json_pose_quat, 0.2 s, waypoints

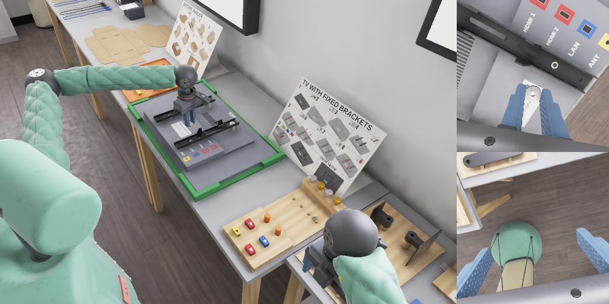R 519 -293 290, 0 0 -100, 0 -100 0, 110. L 625 545 129, 0 0 -100, -96 -27 0, 20. Camera 161 -462 1019, 39 61 -69, 84 -54 0
{"right": {"position": [0.519, -0.293, 0.290], "rotation": [0.001, 1.000, 0.000, -0.001], "gripper": 0.110}, "left": {"position": [0.625, 0.545, 0.129], "rotation": [0.001, 0.796, -0.605, 0.001], "gripper": 0.020}}

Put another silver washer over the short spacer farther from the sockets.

{"left": {"position": [0.618, 0.599, 0.129], "rotation": [0.000, 0.770, -0.638, 0.001], "gripper": 0.016}}
